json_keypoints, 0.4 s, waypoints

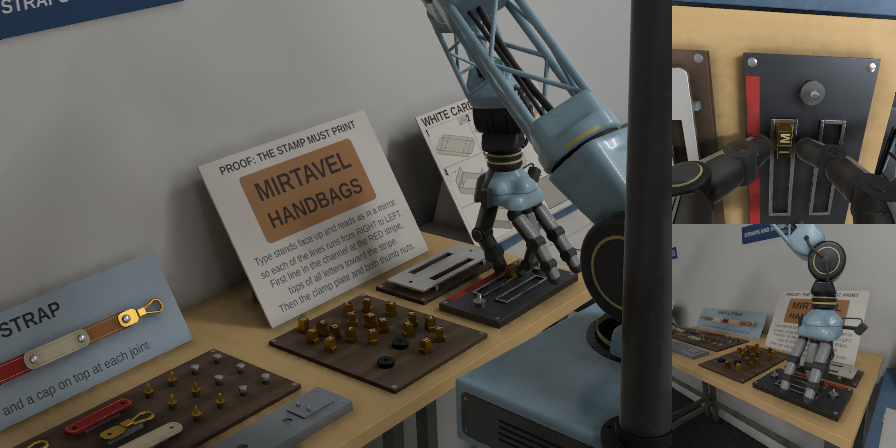R 568 -346 35, -5 0 -100, -100 -7 5, 21, tips 0 -23 176, 30 115 165, 0 21 178, -30 111 167. Base. Camera -606 1072 809, 71 -61 -35, -67 -74 -6
{"arm": {"points": [574.7, -345.9, 154.8, 588.6, -344.5, 33.9, 547.9, -347.5, 36.1], "thumb": [0.0, -23.2, 176.0], "index": [30.3, 114.6, 165.3], "middle": [0.0, 20.9, 178.3], "ring": [-30.3, 111.1, 166.8]}, "base": [0.0, 0.0, 0.000]}

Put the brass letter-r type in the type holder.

{"arm": {"points": [575.3, -341.6, 177.7, 589.2, -339.8, 56.8, 548.5, -343.9, 59.0], "thumb": [0.0, -24.0, 175.9], "index": [30.3, 124.6, 157.2], "middle": [0.0, 20.9, 178.2], "ring": [-30.3, 123.4, 157.7]}, "base": [-0.1, 0.0, 0.000]}
